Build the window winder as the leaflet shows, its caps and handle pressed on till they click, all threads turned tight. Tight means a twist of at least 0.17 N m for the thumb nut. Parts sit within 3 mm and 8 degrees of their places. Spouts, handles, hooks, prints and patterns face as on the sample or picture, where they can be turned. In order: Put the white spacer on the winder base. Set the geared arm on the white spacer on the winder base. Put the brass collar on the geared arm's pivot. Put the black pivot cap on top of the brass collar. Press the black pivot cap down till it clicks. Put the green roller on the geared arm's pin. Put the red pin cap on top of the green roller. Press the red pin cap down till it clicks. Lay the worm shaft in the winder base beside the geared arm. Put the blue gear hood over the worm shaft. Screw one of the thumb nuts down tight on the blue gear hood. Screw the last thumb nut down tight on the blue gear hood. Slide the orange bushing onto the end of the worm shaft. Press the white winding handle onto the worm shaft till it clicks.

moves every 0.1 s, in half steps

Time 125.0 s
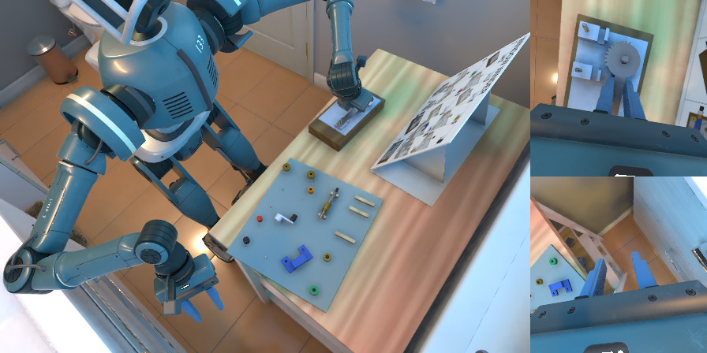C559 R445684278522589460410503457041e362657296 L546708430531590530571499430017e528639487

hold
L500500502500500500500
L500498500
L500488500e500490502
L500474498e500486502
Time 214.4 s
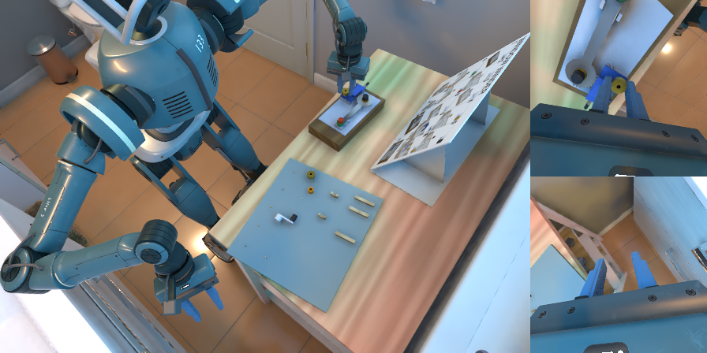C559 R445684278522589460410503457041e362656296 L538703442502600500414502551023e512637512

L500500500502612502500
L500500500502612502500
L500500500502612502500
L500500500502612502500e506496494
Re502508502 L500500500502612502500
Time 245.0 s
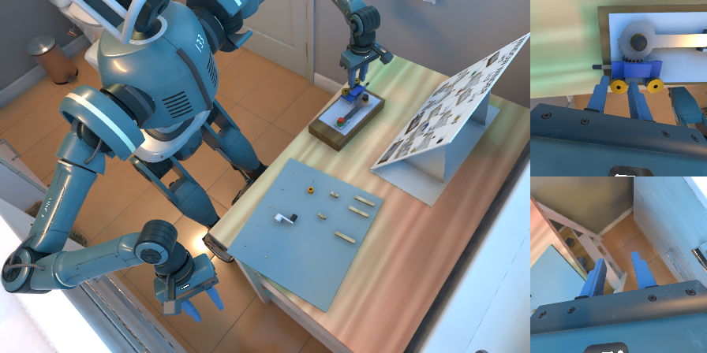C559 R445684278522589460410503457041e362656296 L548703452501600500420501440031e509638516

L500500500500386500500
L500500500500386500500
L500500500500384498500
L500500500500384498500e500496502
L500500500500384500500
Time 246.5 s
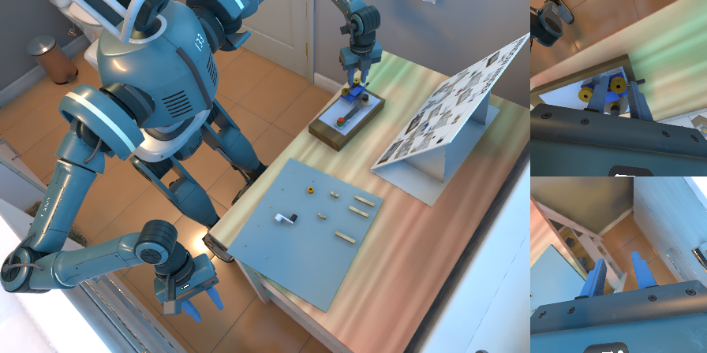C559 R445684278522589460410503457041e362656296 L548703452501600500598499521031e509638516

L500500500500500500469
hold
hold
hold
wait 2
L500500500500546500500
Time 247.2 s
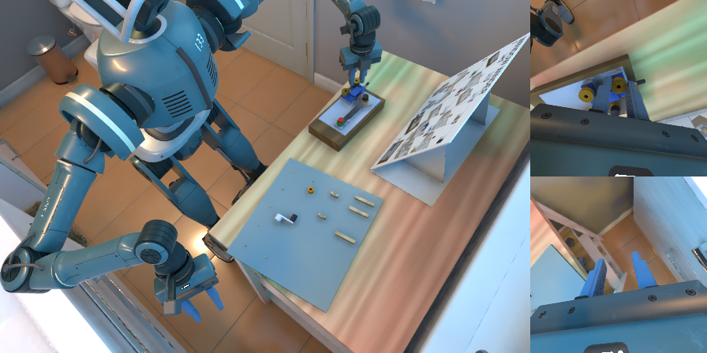C559 R445684278522589460410503457041e362656296 L548703452501600500598499521023e509638516

L500500500500594500500
L500500500500614500500
L500500500500616500500
L502500500500616500500
L502500500500616500500
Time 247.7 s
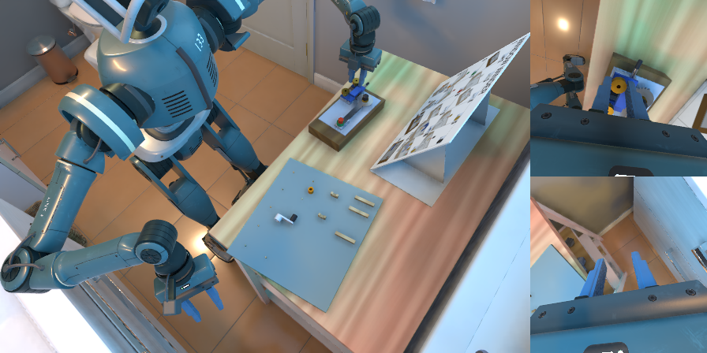C559 R445684278522589460410503457041e362656296 L548703452501600500575499433023e509638516

L502500500500616500500
L502500500500616500500
L502500500500616500500
L502500500500616500500
L502500500500616500500
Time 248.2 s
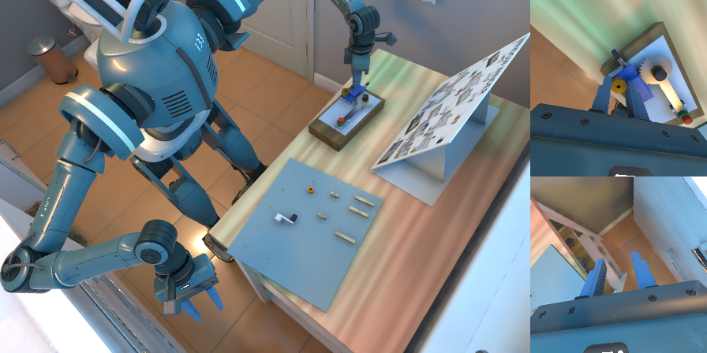C559 R445684278522589460410503457041e362656296 L547703452501600500480500402023e509639516

L502500500500616500500
L502500500500616500500
L502500500500616500500
L502500500502616500500
Re500502500 L502500498502616500500e504494496
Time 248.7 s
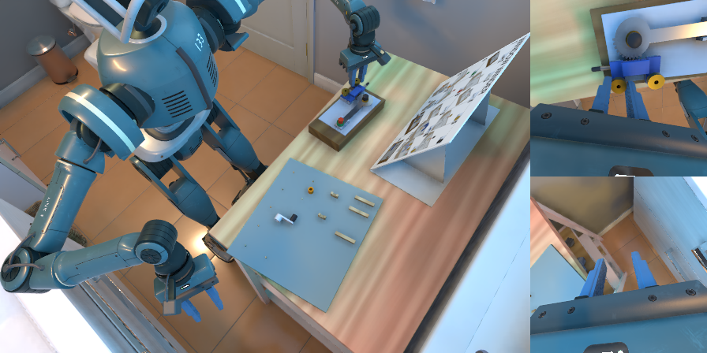C559 R445684278522589460410503457041e362656296 L548703452501600500405501468023e509639516

L502500498502616500500
L500500498502616500500
L500500500502616500500
L500500500502616500500
L500500500502616500500
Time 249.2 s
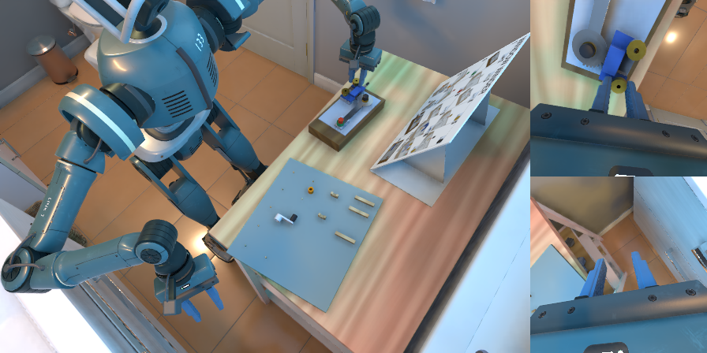C559 R445684278522589460410503457041e362656296 L548703452501600500424501565023e509638516

L500500500502616500500
L500500500502616500500
L500500500502616500500
L500500500502616500500
L500500500502616500500
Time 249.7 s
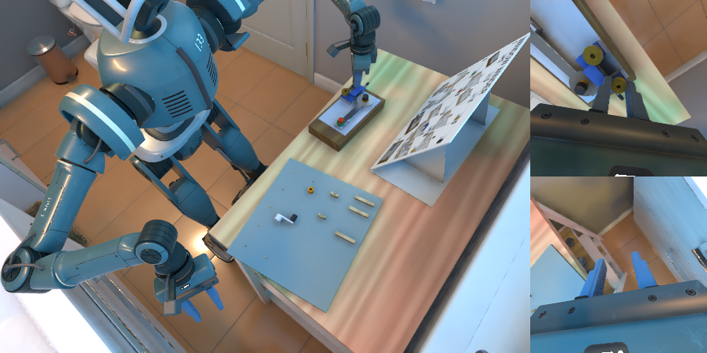C559 R445684278522589460410503457041e362656296 L548703452501600500508500600023e509639516

L500500500502616500500
L500500500502608500510
L500500500502570500508
hold
L500500500500504500500
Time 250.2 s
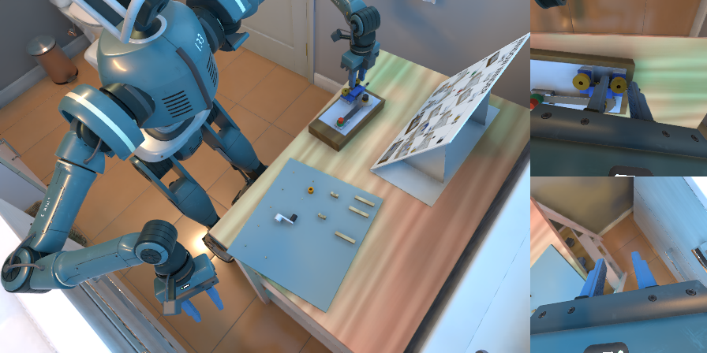C559 R445684278522589460410503457041e362656296 L548703452501600500579499561031e509639516

L500500500500492500500
L500500500500454500500
L500500500500414500500
L500500500500392500500
L500500502500388500500e502494502
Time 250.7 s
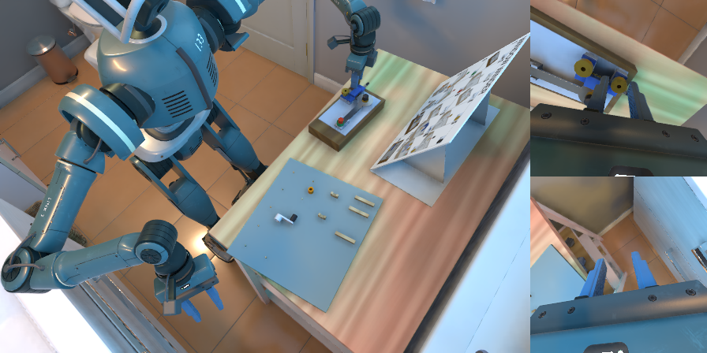C559 R445684278522589460410503457041e362656296 L548703452501600500539500592031e509639516

L500500500500386500500
L500500500500386498500
L500502500500386500500
L500500500500388500500
L500500500500388500500
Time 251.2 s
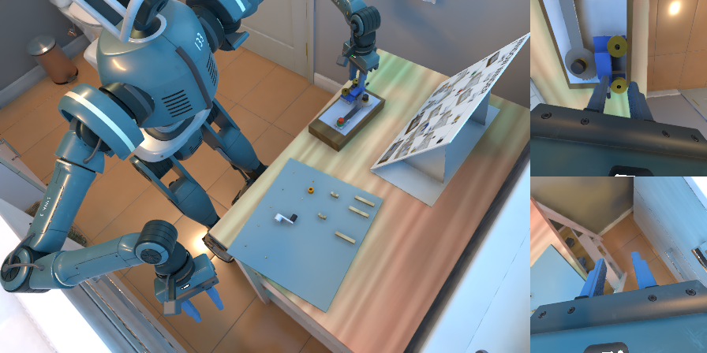C559 R445684278522589460410503457041e362656296 L548703452501600500442500581031e509638516

L500500500500388498500
L500500500500386500500
L500500500500386500500
L500500500500386500500
L500500500500388498500
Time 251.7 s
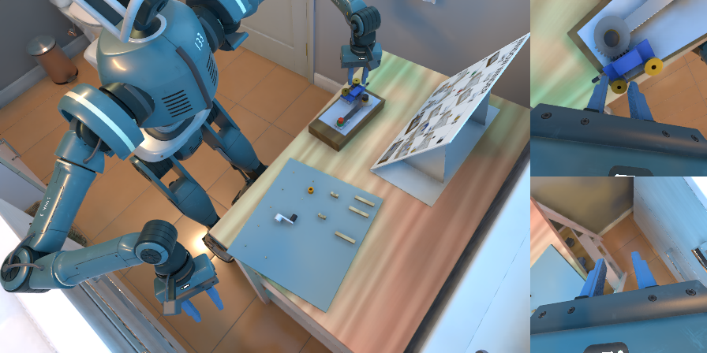C559 R445684278522589460410503457041e362656296 L548703452501600500400501493031e509639516

L500500500500388498500
L500500500500386500500
L500500500500386500500
Re500500498 L500500500500388500500e500494500
L500500500500388500500
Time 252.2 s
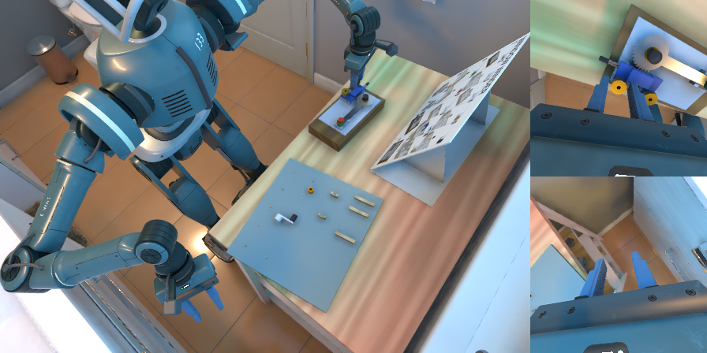C559 R445684278522589460410503457041e362656296 L548703452501600500453501412031e509639515

L500498500500394498500
L498500500500432500500
L500500500500472500500
hold
L500500500500500500469
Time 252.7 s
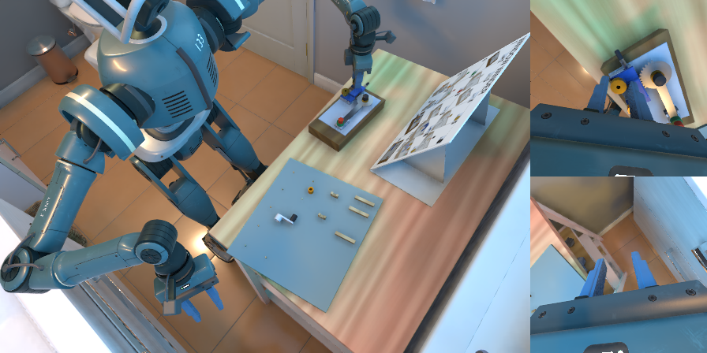C559 R445684278522589460410503457041e362656296 L548703452501600500503500400031e509638516

hold
hold
hold
hold
hold
L500500500500536500500
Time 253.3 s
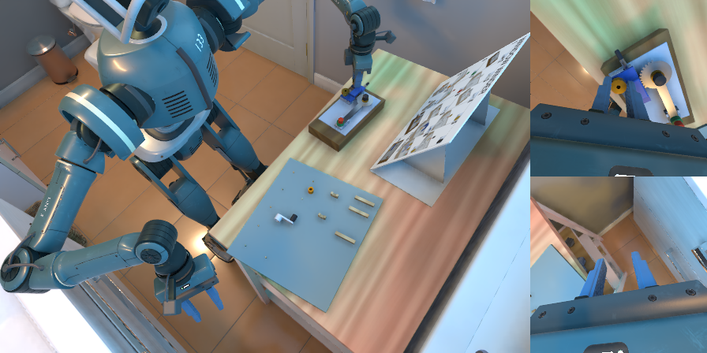C559 R445684278522589460410503457041e362656296 L548703452501600500502500400023e509638516

L500500500500570500500
L500500500500584500500
L500500500500584500500
L500500500500586500500
L500500500500584500500
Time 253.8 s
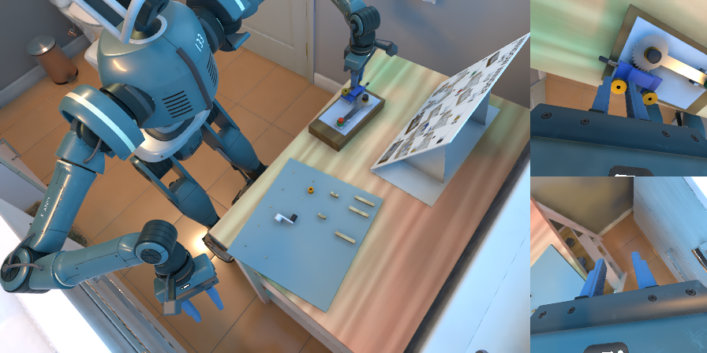C559 R445684278522589460410503457041e362656296 L548703452501600500437501422023e509639516

L500500500500578500500
L500500500500572500500
L500500500500568500500
L500500500500568500500
L500500500500566500500
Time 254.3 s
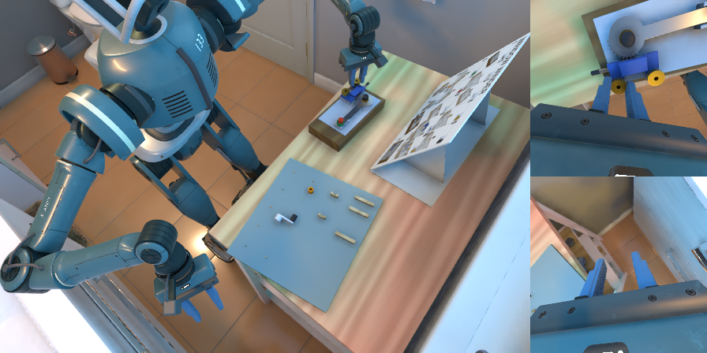C559 R445684278522589460410503457041e362656296 L548703452501600500403501477023e509639516

L500500500500566500500
L500500500500566500500
L500500500502568500500
L500500500502568500500
L500500500502566500500
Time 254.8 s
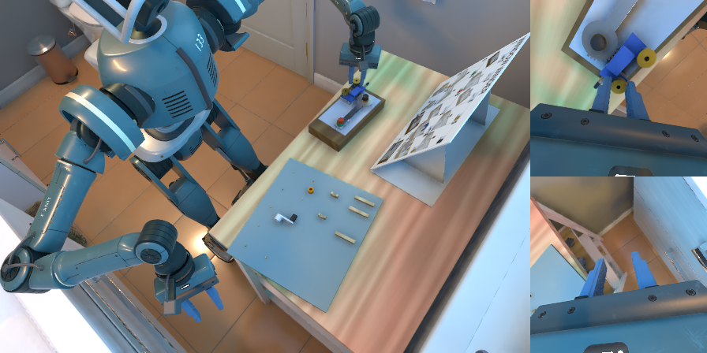C559 R445684278522589460410503457041e362656296 L548703452501600500407501536023e509639516

L502500500502566500500
L502500500502568500500e504496498
L502500500502568500500
L502500500502566500500
L502500500502566500500
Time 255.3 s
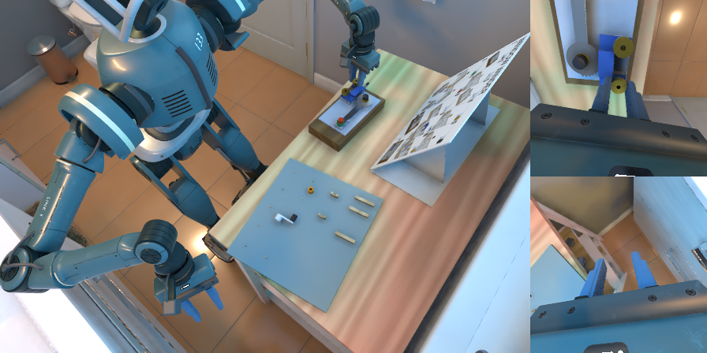C559 R445684278522589460410503457041e361655296 L548703452501600500443501583023e509638516

L502500500502566500500
L502500500502568500500
L502500500502566500500
L500500500500486500500
hold
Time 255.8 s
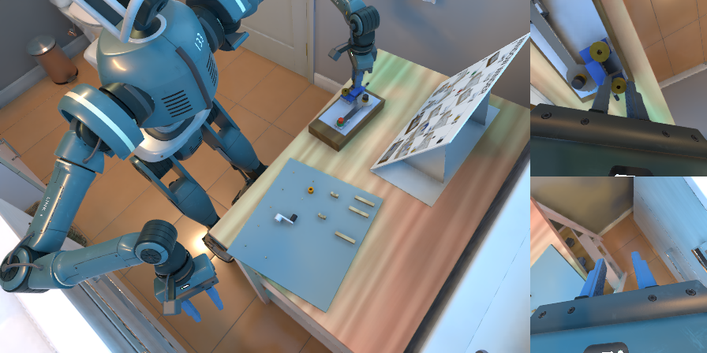C559 R445684278522589460410503457041e361655296 L548703452501600499480501598023e509639516

hold
hold
hold
L500500500500510500500
L500500500500520500500
L500500500500522500500
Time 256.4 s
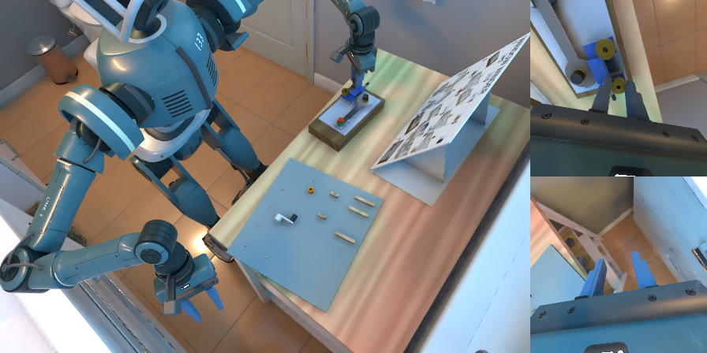C559 R445684278522589460410503457041e361655296 L548703452501600499476501597023e509639516

L500500500500520500500
hold
hold
hold
L500500500500504500510
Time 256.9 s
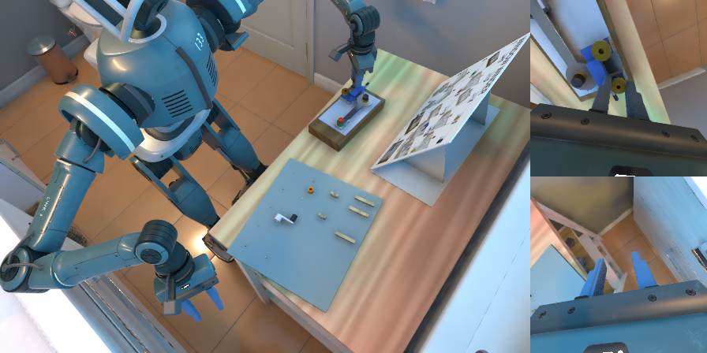C559 R445684278522589460410503457041e361655296 L547703452501600499484501599023e509639516

L500500500500502500508
hold
hold
L500492500
L500480500
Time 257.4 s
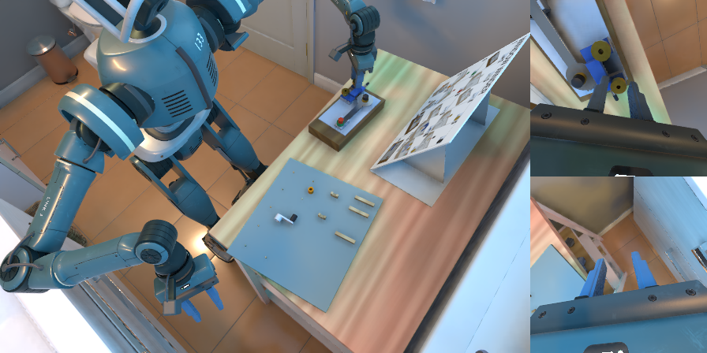C559 R445684278522589460410503457041e361655296 L547703452501600499485501599031e509639516

L496468488498496500500
L487462470492488502500
L474466441484478504497
L462474415478466505500
L451482393472458509500
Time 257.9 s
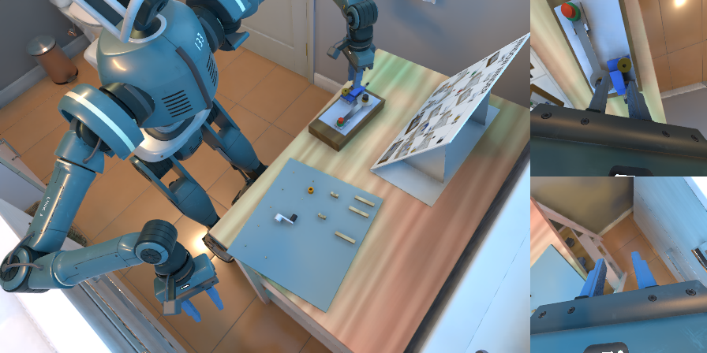C559 R445684278522589460410503457041e361655296 L543694441500599489470510595028e510638514

L443488378468452513500
L440492372467450517500e531508465
L440496370467448521500
L442500370467450525500
L440506372465450527500
